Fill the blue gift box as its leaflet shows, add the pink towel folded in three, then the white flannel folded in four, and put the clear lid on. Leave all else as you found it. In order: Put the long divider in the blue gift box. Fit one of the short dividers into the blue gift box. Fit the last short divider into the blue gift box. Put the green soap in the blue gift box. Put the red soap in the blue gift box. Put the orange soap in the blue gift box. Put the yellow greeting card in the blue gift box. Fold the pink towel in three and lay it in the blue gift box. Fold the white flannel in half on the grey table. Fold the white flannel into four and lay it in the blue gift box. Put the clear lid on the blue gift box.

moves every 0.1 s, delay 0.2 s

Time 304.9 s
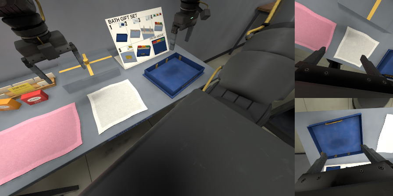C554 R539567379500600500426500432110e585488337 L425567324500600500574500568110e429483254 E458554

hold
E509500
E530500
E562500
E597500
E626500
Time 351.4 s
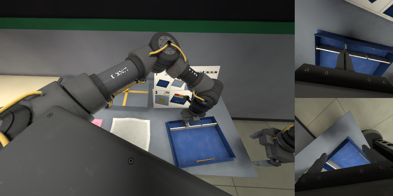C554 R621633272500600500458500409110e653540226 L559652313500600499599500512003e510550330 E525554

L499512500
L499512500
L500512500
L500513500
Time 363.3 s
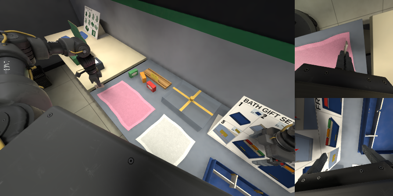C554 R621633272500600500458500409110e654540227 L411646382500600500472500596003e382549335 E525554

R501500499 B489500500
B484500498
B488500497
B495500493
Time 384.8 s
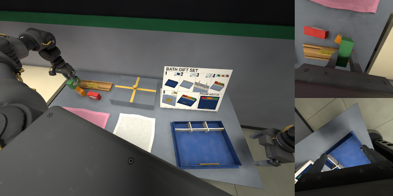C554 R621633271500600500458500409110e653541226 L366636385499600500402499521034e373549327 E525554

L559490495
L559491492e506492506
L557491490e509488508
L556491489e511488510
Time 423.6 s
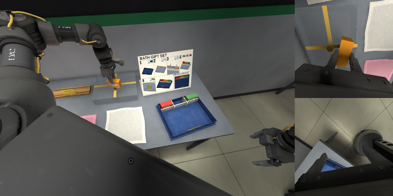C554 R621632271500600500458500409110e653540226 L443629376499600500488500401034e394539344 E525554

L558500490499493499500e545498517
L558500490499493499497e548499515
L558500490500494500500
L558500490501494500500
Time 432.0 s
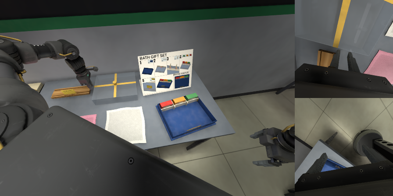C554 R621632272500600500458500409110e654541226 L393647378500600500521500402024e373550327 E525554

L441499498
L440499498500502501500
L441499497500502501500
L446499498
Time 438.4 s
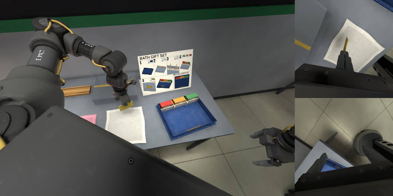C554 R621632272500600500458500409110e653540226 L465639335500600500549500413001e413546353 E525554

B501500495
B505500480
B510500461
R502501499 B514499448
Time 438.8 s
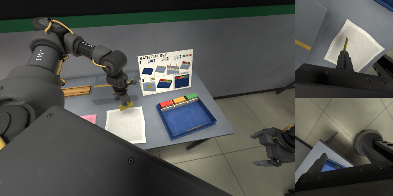C554 R621632272500600500458500409110e653540226 L465639336500600500549500413001e412546353 E525554

L504500501 B514499445
B512500455
B507500473
L496499498
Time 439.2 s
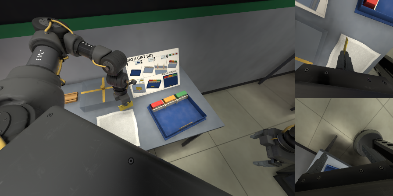C554 R621632271500600500458500409110e653540225 L465639336500600500549500413001e412546352 E525554

R496498501 L495500499
hold
hold
R502501500
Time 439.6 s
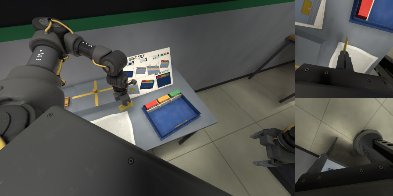C554 R621632271500600500458500409110e654541226 L465638336500600500549500413001e413546353 E525554

hold
hold
hold
hold
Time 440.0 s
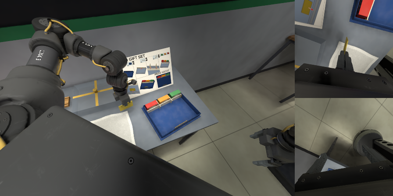C554 R621632271500600500458500409110e653540226 L465639336500600500549500413001e412546353 E525554

hold
L501491500e500487500
L502483499e504478499
L509476498e510474501
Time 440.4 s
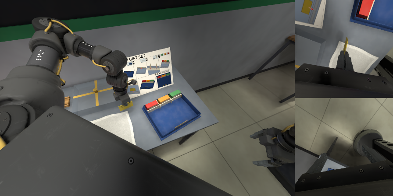C554 R621632271500600500458500409110e653540226 L465639336500600500549500413001e412546353 E525554

L519478494e521478504
L536484491
L550495487
L558499486
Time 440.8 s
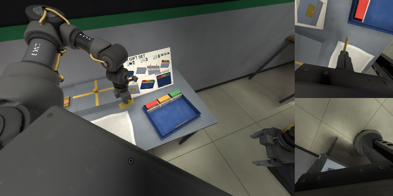C554 R621632272500600500458500409110e654540226 L469631335500600500549500413001e417537353 E525554

L559500486
L558500485e565498499
L558500485e564497494
L558500486
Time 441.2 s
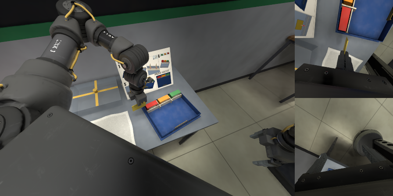C554 R621632271500600500458500409110e653541226 L490629330500600500549500413001e441536356 E525554

L558499486
L559499485500500499500
L558500485
L558500485e552501478
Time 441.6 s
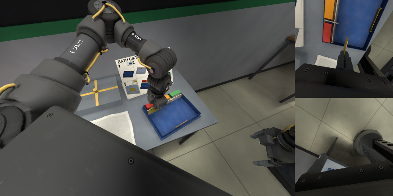C554 R621632272500600500458500409110e653540226 L513629324500600500549500413001e467535353 E525554

L557501486e549501476
L557503486e548504473
L554509487e544511473
L542524490e536520477
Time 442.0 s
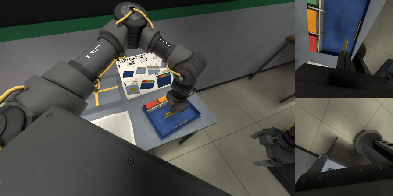C554 R621632272500600500458500409110e653540226 L537629318500600500549500413001e488536345 E525554

L528538494
L512537498
L503526500
L499514501e499515502
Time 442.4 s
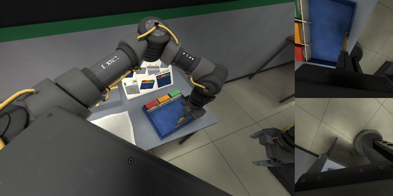C554 R621633272500600500458500409110e653541226 L554638314500600500549500413001e503544335 E525554

L498507500
hold
hold
L500501500500499500500
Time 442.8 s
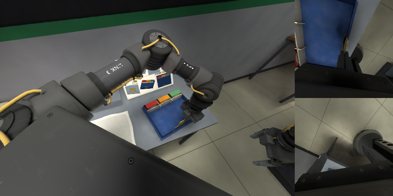C554 R621632271500600500458500409110e653540226 L556645314500600500549500413001e505550334 E525554

hold
hold
hold
L498504500501500499500
L498509500
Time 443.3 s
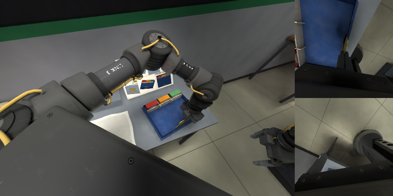C554 R621632272500600500458500409110e653540226 L556645314500600500549500413001e505550335 E525554

L498513500
L499514500
L500515500
L500514500
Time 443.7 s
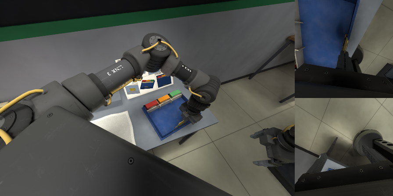C554 R621632272500600500458500409110e653540226 L555649314501600501549500413001e504552335 E525554

L500513500
L499512499
L499512500
L500510501
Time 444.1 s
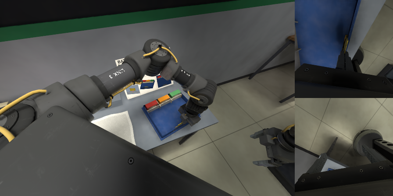C554 R621632272500600500458500409110e653540226 L555655314501600501549500413001e505557334 E525554

hold
hold
L499502500
hold
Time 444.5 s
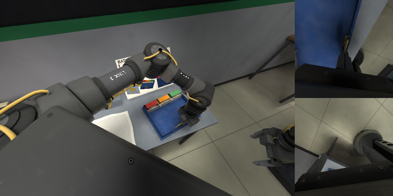C554 R621632272500600500458500409110e653540226 L555658314501600501549500413001e505560334 E525554

hold
L499502500501500499523
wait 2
L500502500500500500500
hold
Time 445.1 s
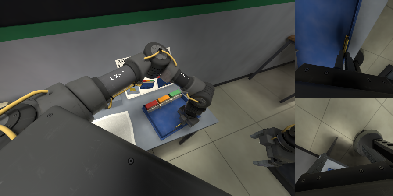C554 R621632272500600500458500409110e653540226 L555658314502600502549501413015e505560334 E525554

hold
hold
hold
hold
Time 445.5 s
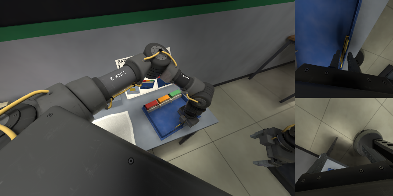C554 R621632272500600500458500409110e653540226 L555658314502600502549501413024e505560334 E525554

L500493500
L499485500
L495474503e496478506
L488471507
L476478515499500501500
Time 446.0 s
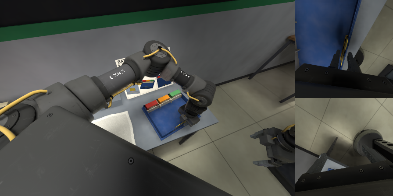C554 R621632272500600500458500409110e653540226 L555654313502600502549501413024e504558334 E525554

L467492520
L469499520
L479501513499500500500
L490500506
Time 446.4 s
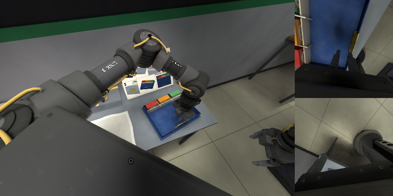C554 R621633272500600500458500409110e653541226 L545648320501600501549500413024e497552341 E525554

hold
L500500499500500501500
hold
hold
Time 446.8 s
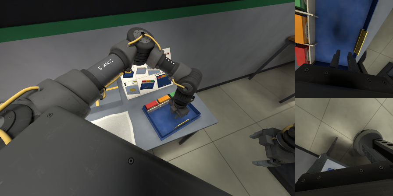C554 R621633272500600500458500409110e653541226 L541648322501600500549500413024e491552344 E525554

B500500502
B500500506
B500500513
B501500520
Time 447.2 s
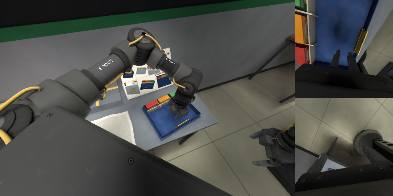C554 R621633272500600500458500409110e653541226 L541648322500600500549500413024e492552344 E525554

R499500501 L499500501 B501500527
B501500534
B501500540
R499499500 B501500547
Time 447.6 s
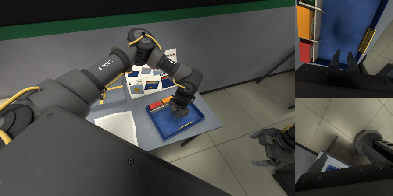C554 R621633272500600500458500409110e653541224 L541648322500600500549500413024e493552344 E525554

R499499501 B501500552
L499500501 B501500558
B502500563
B502500568
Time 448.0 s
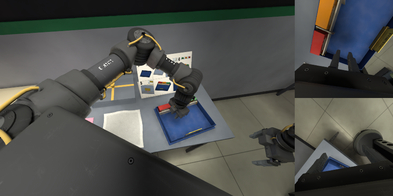C554 R621633272500600500458500409110e653541223 L541648322500600500549500413024e494552344 E525554

B502500573
B502500576
B502500580
B502500582
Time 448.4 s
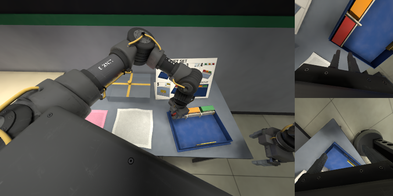C554 R621633272500600500458500409110e653541222 L541648322500600500549500413024e494552344 E525554

B502500586
R499500501 B502500587
B502500588
B502500590
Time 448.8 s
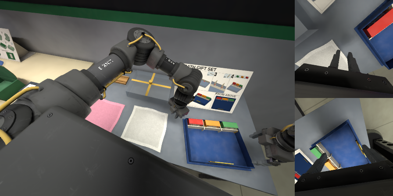C554 R621633272500600500458500409110e653541221 L541648322500600500549500413024e495552344 E525554

L499499500 B503500590
B503500590
B502500588
B502500586
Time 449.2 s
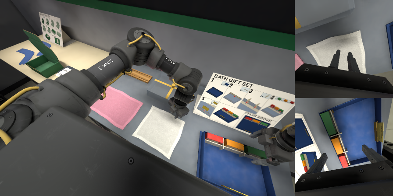C554 R621633272500600500458500409110e653541221 L541648322500600500549500413024e495552344 E525554

B502500585
B502500582
B502500579
B502500576
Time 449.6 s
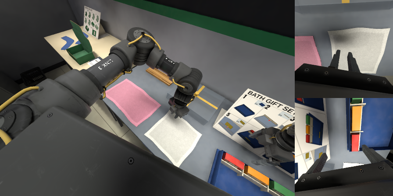C554 R621633272500600500458500409110e653541222 L541648322500600500549500413024e495552344 E525554

R500499499 L500500499 B502500571
B502500568
B502500562
B502500557
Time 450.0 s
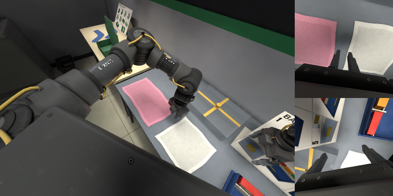C554 R621633272500600500458500409110e653541222 L541648322500600500549500413024e494552344 E525554

B501500551
R500500499 B501500545
B501500538
R500500498 B501500532
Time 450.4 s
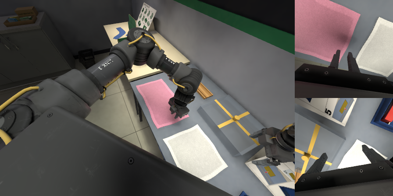C554 R621633272500600500458500409110e653541224 L541648322500600500549500413024e493552344 E525554

L501500500 B501500526
B501500519
L501500499 B500500512
R501500499
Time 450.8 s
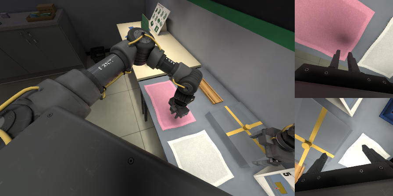C554 R621633272500600500458500409110e653541225 L541648322500600500549500413024e492552344 E525554

hold
hold
hold
hold
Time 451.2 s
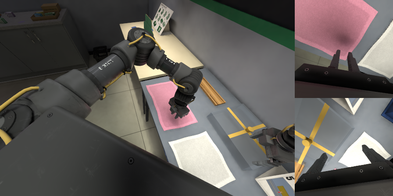C554 R621633272500600500458500409110e653541226 L541648322500600500549500413024e491552344 E525554

hold
hold
hold
R496501507500498500460 L494503504500502500512
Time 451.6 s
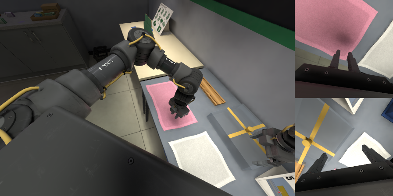C554 R621633271500600500458500409110e653541226 L541648322500600500549500413024e491552344 E525554

R490503516500496500460 L487506510500504500500
R482506530500493500460 L476512519500508500500
R475509542500490500460 L467517527500511500500
R471510549500488500460 L461520530500513500500
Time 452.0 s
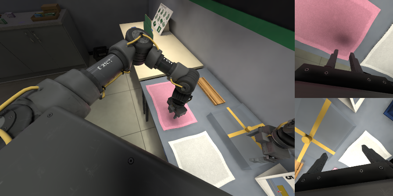C554 R619634276500600500462500408101e652541230 L538650325500600500546500411036e489553346 E525554

R470510550500488500460 L462518530500512500500e464505515
R470510550500488500471e471503556 L472513522500509500500e474501510
R470511549500488500500 L483508513500506500500
R471510550501488500500 L493503506
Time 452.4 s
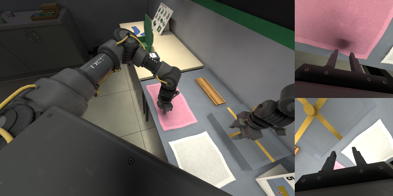C554 R608637294500600500477499403043e646542250 L524657336500600500531500405036e476555351 E525554

R471512549501488500500 L496502503
R470511550501487500500 L499500501500501500500
R470511550501487499500 L499500501
R470510550500488500500e455505540
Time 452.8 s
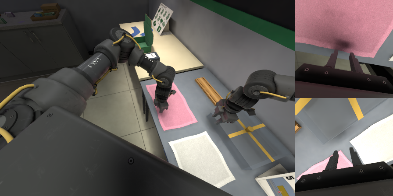C554 R596642315500600500494500400036e632545271 L520659338500600500527500404036e471556353 E525554

R471510551500488500500 L500500500
R471510551501488500500
R471513549501488499500
R474518544501489500500
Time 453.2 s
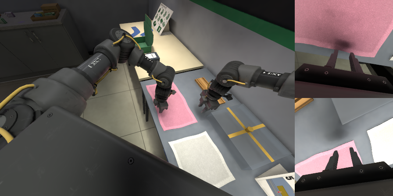C554 R584647335500600499511499401036e614548287 L520659339500600500526500403036e471556353 E525554

R477524537501490500500
R487524523
R495520511
R501513502
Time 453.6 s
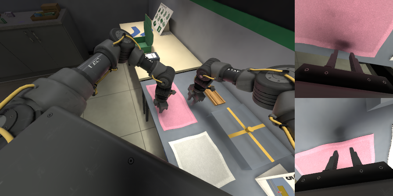C554 R573654352500600500526500403036e592556298 L520659339500600500526500403036e472556353 E525554

R502506499
hold
R500501500
hold
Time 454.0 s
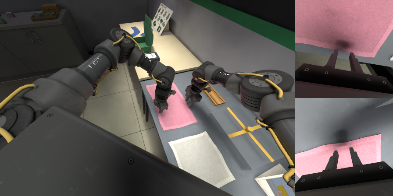C554 R573659353500600500526500403036e586561299 L520659339500600500526500403036e471556353 E525554

hold
hold
R501507499 L500508500
R501516499 L500516501
R500524499 L499525501500501500500
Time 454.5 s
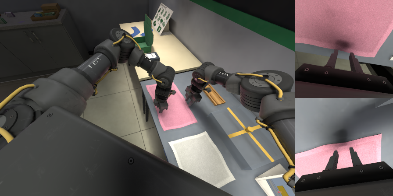C554 R573659353500600500526500403036e586561299 L520659339500600500526500403036e471556353 E525554

R500527499499501500500 L500527502
R501522499 L500523501500501500500
R500514500 L500514501
R500506500
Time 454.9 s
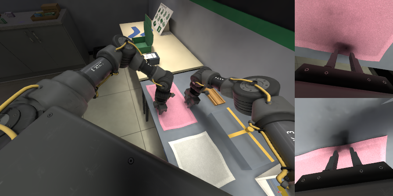C554 R573668353500600500526500403036e583568299 L520668339500600500525500403036e472562352 E525554

hold
L500504500
R501504500500500500500
hold
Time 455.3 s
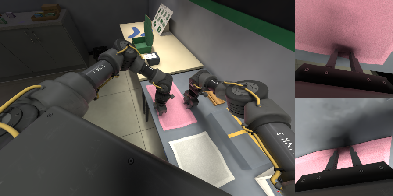C554 R573671353500600500525500403036e580571300 L521671340500600500525500403036e473565352 E525554

hold
hold
R500503500499500500490 L500503500500500501490
R500502500499500500490 L500502500500500501490
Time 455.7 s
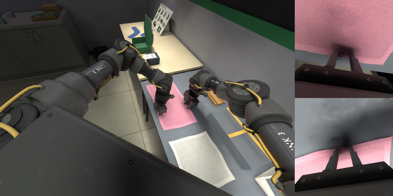C554 R573671353500600500525500403036e581571300 L521671340500600500525500403036e473565352 E525554

R501502500500500500490 L500502500500500500490
R501502499500500500490 L500502500499500500490
R501502499500500500490 L499502500500500500490
R501502500500500500490 L499503500500500500490
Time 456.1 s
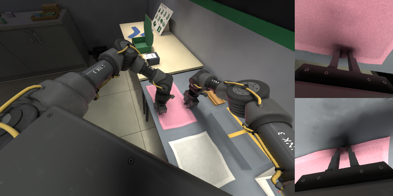C554 R573670353500600500525500403026e581571299 L520670339500600501525501403026e473565352 E525554

R501502500500500500492 L499503500500500500492
R501502500500500500493 L499502500499500500492
hold
hold
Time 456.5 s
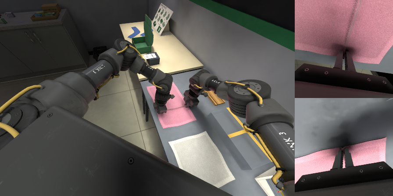C554 R573670353500600500525500403005e581571299 L520670340500600501525500403009e473565352 E525554

L499503500500500501500
hold
R501503500499500499490
hold
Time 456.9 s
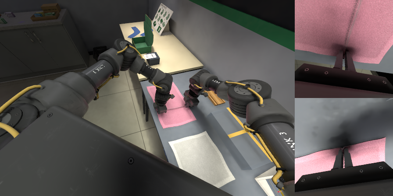C554 R573670353500600500525500403005e582570299 L520671340500600500525500403009e473565352 E525554

hold
R501502500500500500500
hold
hold
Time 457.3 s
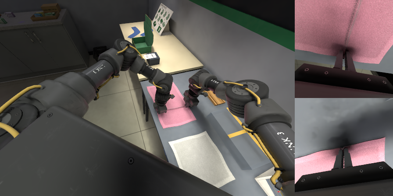C554 R573670353500600500525499403004e580571299 L521671340500600500525500403009e473565352 E525554

hold
R501497500 L499496500
R501489500 L499489500
R501474500 L499475500500500500495e499479503
R501461500 L499462499e497469504
